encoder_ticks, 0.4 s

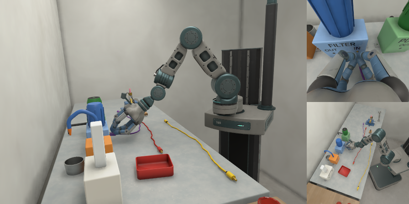R joints -11 69 27 127 -14 -27 120, 555 -369 58, 59 -56 -58, -78 -23 -58, 0, tips 0 -8 158, 11 0 158, 0 7 153, -14 0 155. Torso joints 582. Base. Camera 1236 364 391, -79 -58 -21, -58 81 -6
1928,2834,2360,3488,1890,1744,3411,0,0,-8,158,11,0,158,0,7,153,-14,0,155,582,0,0,2048

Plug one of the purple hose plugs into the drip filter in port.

1928,2835,2359,3490,1892,1747,3410,27,0,-23,157,24,0,158,0,26,158,-21,0,157,582,0,0,2048
